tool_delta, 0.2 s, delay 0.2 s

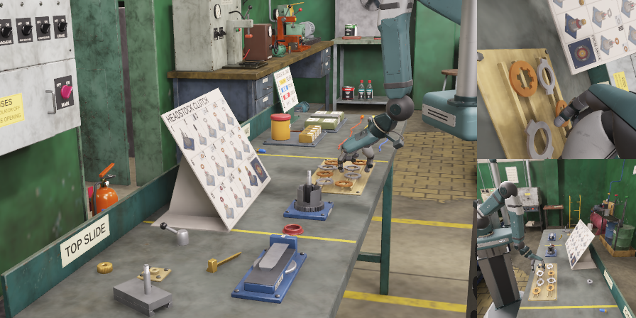R 331 508 1821, 3 91 42, -100 0 8, 38, tips 15 10 124, 15 83 125, 6 44 75. Base. Camera 543, -1 25 97, 100 2 0

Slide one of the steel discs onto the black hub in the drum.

R502504507492482485501t500500500i500500500m500500500 B500500500
